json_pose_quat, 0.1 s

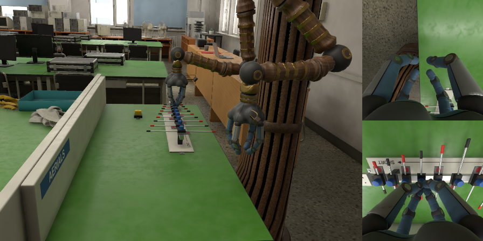R 402 -207 140, 0 0 -100, 61 79 0, 0, tips 0 -9 180, 12 -1 180, 2 10 181, -9 2 181. L 120 474 164, 0 0 -100, 61 79 0, 36, tips 0 28 179, 28 0 179, 0 -28 179, -28 0 179. Base. Camera 340 1572 624, 1 -95 -31, -100 -3 4
{"right": {"position": [0.402, -0.207, 0.140], "rotation": [0.002, 0.320, 0.947, -0.002], "gripper": 0.000, "thumb": [0.000, -0.009, 0.180], "index": [0.012, -0.001, 0.180], "middle": [0.002, 0.010, 0.181], "ring": [-0.009, 0.002, 0.181]}, "left": {"position": [0.120, 0.474, 0.164], "rotation": [0.001, 0.321, 0.947, -0.001], "gripper": 0.036, "thumb": [0.000, 0.028, 0.179], "index": [0.028, 0.000, 0.179], "middle": [0.000, -0.028, 0.179], "ring": [-0.028, 0.000, 0.179]}, "base": [0.000, 0.000, 0.000]}

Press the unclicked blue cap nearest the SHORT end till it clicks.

{"right": {"position": [0.399, -0.187, 0.147], "rotation": [0.001, 0.320, 0.947, 0.000], "thumb": [0.000, 0.007, 0.171], "index": [-0.009, 0.000, 0.168], "middle": [0.000, -0.011, 0.167], "ring": [0.013, 0.000, 0.167]}, "left": {"rotation": [0.002, 0.321, 0.947, -0.001], "thumb": [0.000, 0.027, 0.178], "index": [0.027, 0.000, 0.178], "middle": [0.000, -0.027, 0.178]}}
